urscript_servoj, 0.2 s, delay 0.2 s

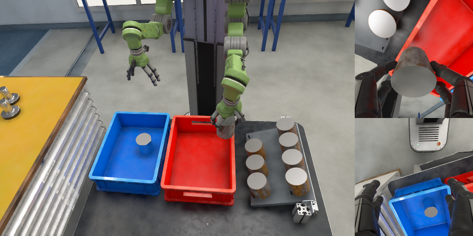R joints -4 -58 89 87 105 164 19, 345 -179 1007, 0 0 -100, 0 100 0, 126, tips 18 -74 147, 18 74 147, -18 74 147, -18 -74 147. L joints 15 -12 80 41 117 158 -123, 476 278 979, -11 -12 -99, 75 -67 0, 60, tips 20 37 146, 18 -39 147, -18 -37 146, -18 37 147. Torso joints 776. Base. Camera 1189 454 1798, -60 -34 -73, -40 91 -10
servoj([-0.0637, -1.0098, 1.5541, 1.5198, 1.8395, 2.8690, 0.3317]) # right
rq_move(0) # right
set_thumb([0.018, -0.074, 0.147]) # right
set_index([0.018, 0.074, 0.147]) # right
set_middle([-0.018, 0.074, 0.147]) # right
set_ring([-0.018, -0.074, 0.147]) # right
servoj([0.2541, -0.2136, 1.3929, 0.7169, 2.0436, 2.7556, -2.1439]) # left
rq_move(135) # left
set_thumb([0.020, 0.037, 0.146]) # left
set_index([0.018, -0.039, 0.147]) # left
set_middle([-0.018, -0.037, 0.146]) # left
set_ring([-0.018, 0.037, 0.147]) # left
set_torso([0.776])
set_base([0.000, 0.000, 0.0000])

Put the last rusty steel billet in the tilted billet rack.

servoj([-0.0579, -1.0123, 1.5450, 1.5317, 1.8441, 2.8649, 0.3303]) # right
servoj([0.3670, -0.3012, 1.6303, 0.4749, 1.9879, 2.7153, -2.5278]) # left
rq_move(164) # left
set_thumb([0.019, 0.001, 0.133]) # left
set_index([0.018, 0.013, 0.125]) # left
set_middle([-0.018, 0.014, 0.124]) # left
set_ring([-0.018, -0.014, 0.124]) # left
set_base([0.000, 0.000, 0.0001])
